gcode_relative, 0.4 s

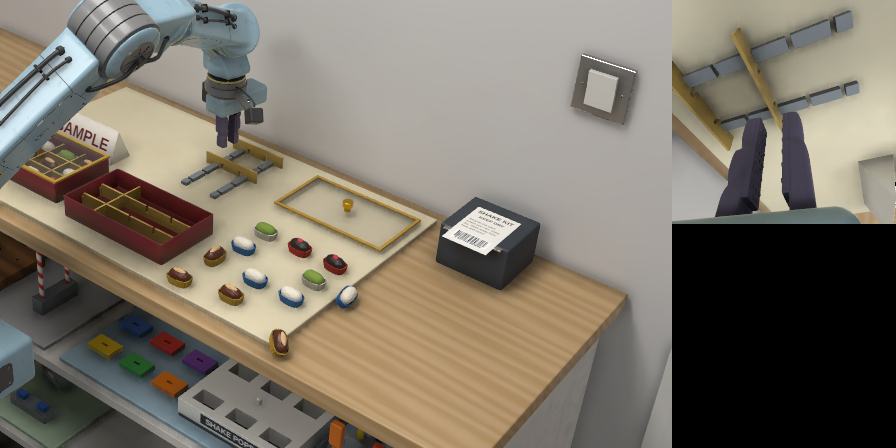R 628 -92 963, -1 0 -100, -99 14 1, 14. Camera -643 -1139 1850, 71 45 -54, 58 -81 8

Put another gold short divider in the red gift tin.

G91 G1 X10.8 Y-2.3 Z-10.5 A-0.2 B-0.1 C5.8 S14.0
